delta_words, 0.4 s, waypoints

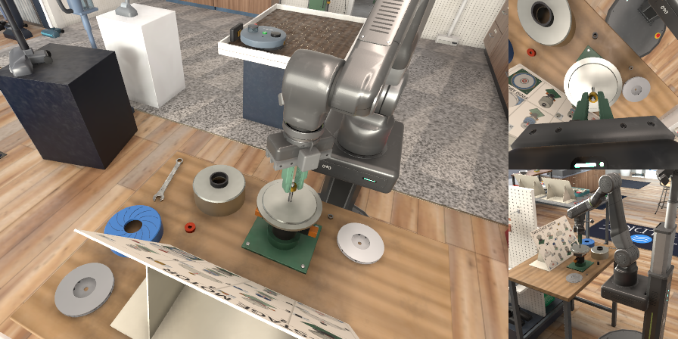R 94 423 404, 0 100 0, 94 0 35, 17. Base. Camera 614, 3 69 72, 100 -4 0

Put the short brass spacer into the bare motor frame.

R down 35 away 1 ccw 1 close 17 B500500500
